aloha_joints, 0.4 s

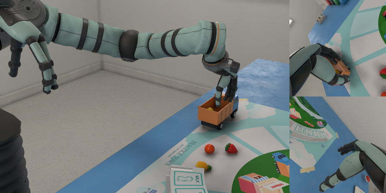R joints 146 45 -97 118 -114 86 -102, 434 15 301, 0 0 -100, 100 0 0, 81, tips 13 -10 103, 18 89 104, 3 90 105. L joints 50 61 -16 81 86 -142 143, 560 507 120, -3 -7 -100, -10 -99 7, 41, tips 12 -13 105, 18 -66 106, 3 -66 105. Torso joints 169. Camera 884 -281 486, -55 74 -40, 80 60 0
[0.881, 1.071, -0.281, 1.418, 1.509, -2.485, 2.500, 0.51, 0.012, -0.013, 0.105, 0.018, -0.066, 0.106, 0.003, -0.066, 0.105, 2.541, 0.785, -1.699, 2.055, -1.990, 1.506, -1.783, 1.00, 0.013, -0.010, 0.103, 0.018, 0.089, 0.104, 0.003, 0.090, 0.105, 0.169]

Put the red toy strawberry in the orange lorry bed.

[1.056, 0.884, -0.432, 1.210, 1.355, -2.485, 2.635, 0.51, 0.013, -0.012, 0.105, 0.018, -0.066, 0.106, 0.003, -0.066, 0.105, 2.541, 0.783, -1.698, 2.055, -1.989, 1.506, -1.782, 1.00, 0.013, -0.010, 0.103, 0.018, 0.089, 0.104, 0.003, 0.090, 0.105, 0.169]
